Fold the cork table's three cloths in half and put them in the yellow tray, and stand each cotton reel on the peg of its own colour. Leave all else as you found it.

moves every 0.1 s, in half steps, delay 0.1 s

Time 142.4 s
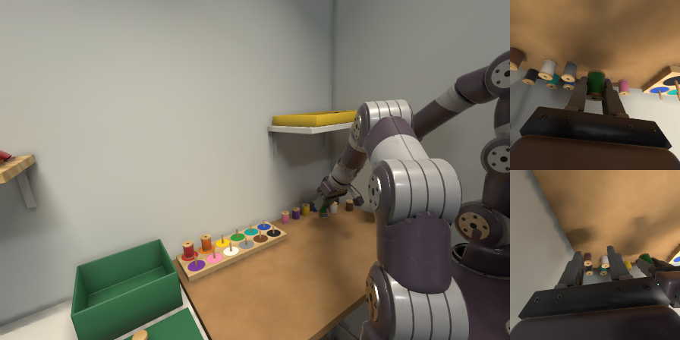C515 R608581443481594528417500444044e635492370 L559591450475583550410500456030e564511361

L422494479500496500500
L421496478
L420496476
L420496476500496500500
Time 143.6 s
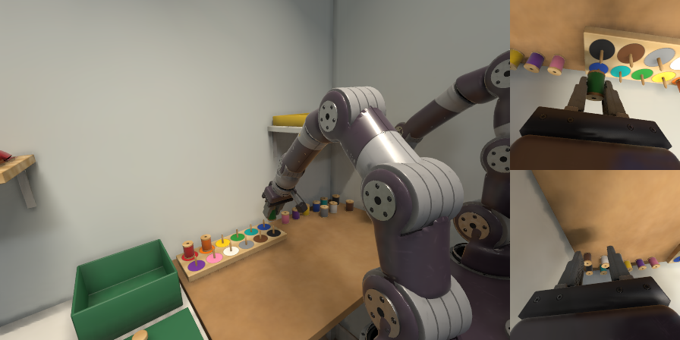C515 R608581443481594528417500444044e635492370 L510589437473583549413500451030e545505353

L421502481498496501500
L422508482
L427508486501496502500
L434508488
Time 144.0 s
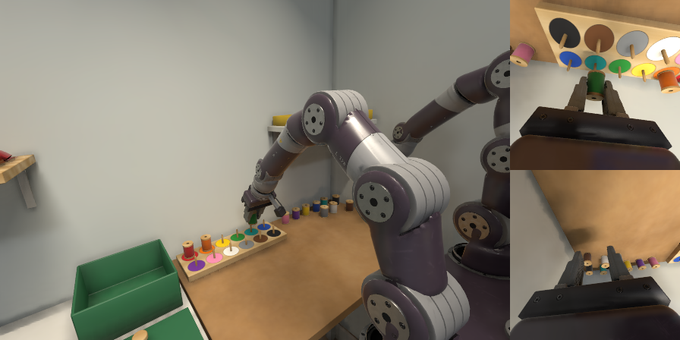C515 R608581443481594529417500444044e636492370 L493590433472583548414500449030e538506353

L451506489
L465504493
L482502494500498500500
hold
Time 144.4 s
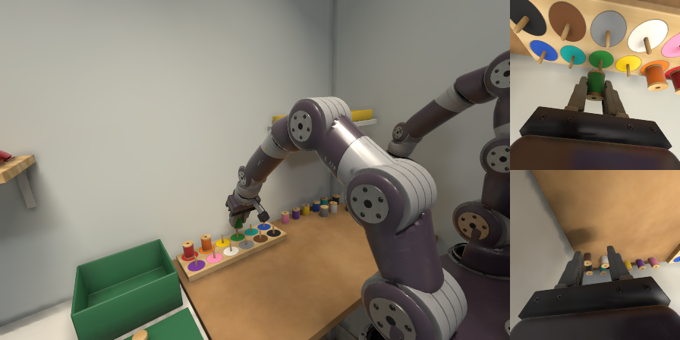C515 R608581443481594529417500444044e635492370 L482592431471583548414500449030e532508354

hold
hold
hold
hold
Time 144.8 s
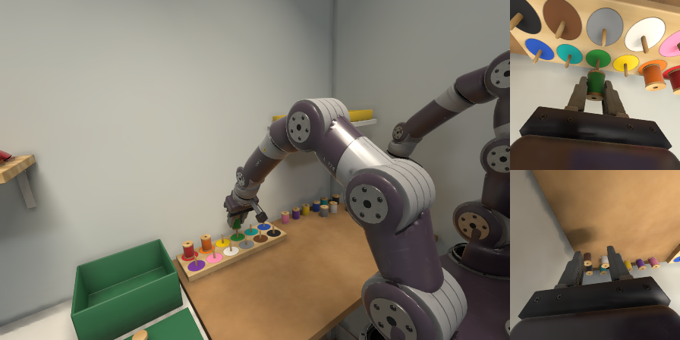C515 R608581443481594528417500444044e635492370 L481592431471583548415500448030e532509354

hold
L503498500
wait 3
L500498497
hold
L500500497
hold
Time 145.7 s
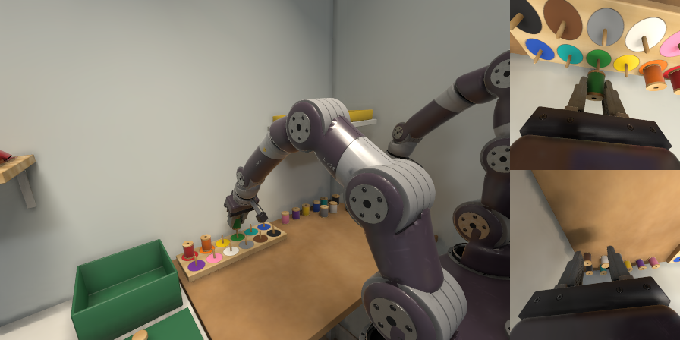C515 R608581443481594528417500444044e635492370 L482592431471583548415500448030e532509354

L500502497
L500504497
L502508499
L502508499
